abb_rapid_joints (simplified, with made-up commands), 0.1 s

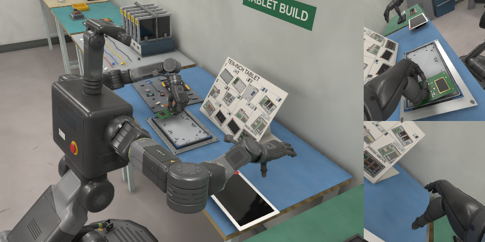R joints 51 108 -53 121 -138 25 -120, 475 -480 105, 41 -8 -91, 91 -4 42, 96, tips 15 -12 123, 21 106 124, 4 106 125, -13 107 122, -28 104 102. L joints 77 31 -58 91 103 -89 -33, 456 69 46, -26 4 -97, 8 100 2, 0, tips 18 -35 106, 19 -54 108, 7 -45 63, -10 -42 56, -22 -42 51. Torso joints 176. Base. Camera -371 -975 878, 54 64 -55, 77 -64 1
T_ROB_R: MoveAbsJ [51.1,107.9,-52.8,121.1,-138.4,24.7,-120.4], v10, fine, tool0;
T_ROB_R: g_MoveTo 96.0;
T_ROB_R: Set_thumb [15.0,-12.1,123.1];
T_ROB_R: Set_index [21.1,105.7,124.2];
T_ROB_R: Set_middle [4.0,106.3,125.3];
T_ROB_R: Set_ring [-12.5,106.7,121.6];
T_ROB_R: Set_little [-28.1,104.4,102.2];
T_ROB_L: MoveAbsJ [76.7,30.8,-57.7,90.6,102.9,-89.5,-33.1], v10, fine, tool0;
T_ROB_L: g_MoveTo 0.0;
T_ROB_L: Set_thumb [17.6,-35.1,106.2];
T_ROB_L: Set_index [18.8,-54.1,107.9];
T_ROB_L: Set_middle [6.8,-44.8,62.6];
T_ROB_L: Set_ring [-9.7,-42.2,56.2];
T_ROB_L: Set_little [-22.0,-42.3,51.0];
Set_torso [176.5];
Set_base [0.0,0.0,0.0];

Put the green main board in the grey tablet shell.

T_ROB_R: MoveAbsJ [51.2,107.9,-52.7,121.1,-138.3,24.7,-120.4], v10, fine, tool0;
T_ROB_R: Set_thumb [14.9,-12.0,123.1];
T_ROB_L: MoveAbsJ [76.6,28.7,-57.7,88.5,104.7,-91.7,-37.8], v100, fine, tool0;
T_ROB_L: Set_thumb [18.4,-40.4,103.5];
T_ROB_L: Set_index [19.7,-48.2,104.6];
T_ROB_L: Set_middle [6.9,-44.9,62.6];
T_ROB_L: Set_ring [-9.7,-42.4,56.1];
T_ROB_L: Set_little [-21.7,-42.3,50.9];
